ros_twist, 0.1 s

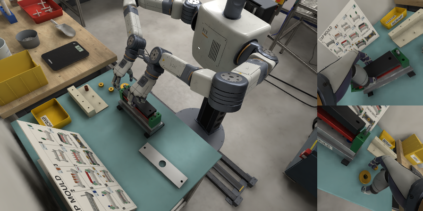R 490 -191 891, 0 0 -100, 98 17 0, 72, tips 15 3 124, 24 90 126, 6 90 126, -10 40 66, -21 39 60. L 513 10 979, 1 0 -100, -99 -17 -1, 44, tips 14 -16 125, 24 -76 126, 6 -76 125, -10 -43 56, -22 -42 51. Base. Camera 784 535 1709, -36 -49 -79, -84 54 5

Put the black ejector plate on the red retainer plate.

right_twist: {linear: {x: 0.000, y: 0.000, z: 0.000}, angular: {x: 0.00, y: 0.00, z: 0.00}}
right_gripper: {position: 0.072}
right_thumb: {thumb_x: 0.000, thumb_y: 0.000, thumb_z: 0.000}
right_index: {index_x: 0.000, index_y: 0.000, index_z: 0.000}
right_middle: {middle_x: 0.000, middle_y: 0.000, middle_z: 0.000}
right_ring: {ring_x: 0.000, ring_y: 0.000, ring_z: 0.000}
right_little: {little_x: 0.000, little_y: 0.000, little_z: 0.000}
left_twist: {linear: {x: -0.006, y: 0.004, z: -0.016}, angular: {x: 0.00, y: 0.00, z: 0.00}}
left_gripper: {position: 0.030}
left_thumb: {thumb_x: 0.000, thumb_y: 0.000, thumb_z: 0.000}
left_index: {index_x: 0.000, index_y: 0.000, index_z: 0.000}
left_middle: {middle_x: 0.000, middle_y: 0.000, middle_z: 0.000}
left_ring: {ring_x: 0.000, ring_y: 0.000, ring_z: 0.000}
left_little: {little_x: 0.000, little_y: 0.000, little_z: 0.000}
cmd_vel: {linear: {x: 0.000, y: 0.000}, angular: {z: 0.00}}
